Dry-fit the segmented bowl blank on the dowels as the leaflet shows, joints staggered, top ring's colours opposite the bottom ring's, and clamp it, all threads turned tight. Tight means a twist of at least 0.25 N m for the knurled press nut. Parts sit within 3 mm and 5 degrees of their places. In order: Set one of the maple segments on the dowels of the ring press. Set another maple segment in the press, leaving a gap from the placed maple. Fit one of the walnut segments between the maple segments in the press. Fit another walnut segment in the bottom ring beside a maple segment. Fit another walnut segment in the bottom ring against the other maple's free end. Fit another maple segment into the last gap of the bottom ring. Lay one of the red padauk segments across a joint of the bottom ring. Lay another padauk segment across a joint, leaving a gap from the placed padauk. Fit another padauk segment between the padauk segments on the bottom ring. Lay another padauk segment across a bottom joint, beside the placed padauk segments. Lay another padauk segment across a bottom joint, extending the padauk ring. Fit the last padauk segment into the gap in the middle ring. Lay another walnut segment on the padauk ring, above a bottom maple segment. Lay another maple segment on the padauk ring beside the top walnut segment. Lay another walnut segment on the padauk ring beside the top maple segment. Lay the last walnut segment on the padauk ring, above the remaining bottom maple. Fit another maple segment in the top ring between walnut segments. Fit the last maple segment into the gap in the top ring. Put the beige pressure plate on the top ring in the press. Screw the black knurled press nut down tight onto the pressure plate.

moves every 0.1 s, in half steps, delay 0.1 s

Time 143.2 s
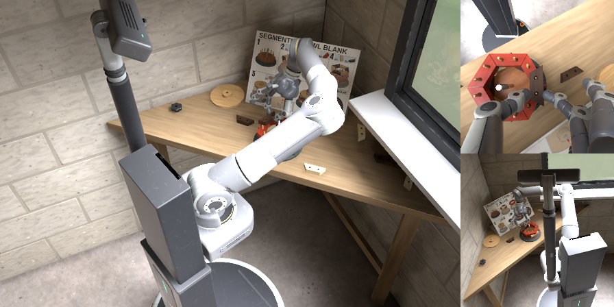C549 R524814578464592485446493584022t500476675i530594676m500521677r470595676e553733492

Rt500509497m500487495
Rt500510497m500484494
Rt500512496m500481493
Rt500510497m500485495
R500502500t500503499m500495499
R500500500t500499500m500501500
Rt500498500m500502500
R500494500t500497500m500503500
R500474500t500497500m500503500e499496496
R501450498t500497500i500502499m500503500r500502499
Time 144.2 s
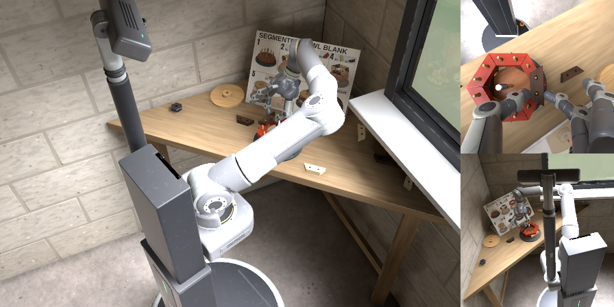C549 R524814578464592485446493584026t500474675i530594676m500523677r470595676e553733492

R506428487501504498500i500512494m500503500r500511494
R517420472503508497500t500498500i500517491m500503500r500519489
R539452437505516491500i500521488r500520488e502456415
R556494409505526485500t500498501i500518488r500518488e508466381
R559514399506534481500i500513490r500511492e501468370
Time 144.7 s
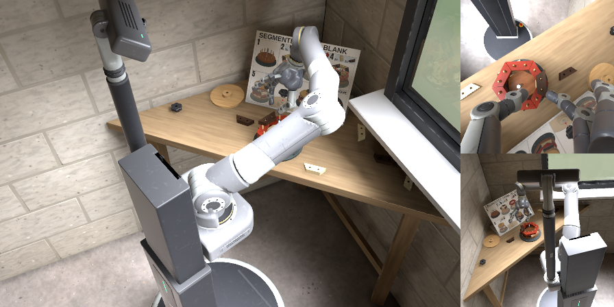C549 R528798571467594490452493587034t500471675i530610668m500528678r470611667e551723480

R553514406505538477500i500508493r500508494e487466376
R549510413502540473500i500505496r500505496e471460392
R546508420501542471500e459456410
R542510427499544470500i500501499
R538520432496544472500
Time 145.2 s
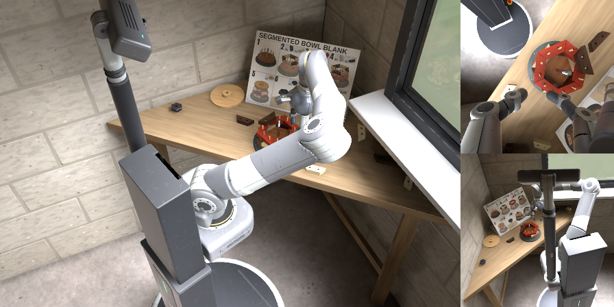C549 R544802546489599503486496599036t500469676i530625657m500528678r470625657e546713448

R536542440494542471500
R531562449492542472500e477474501
R523576461491538476500e494488525
R517582472491532481500e508498540
R510566482494520486500e514506536
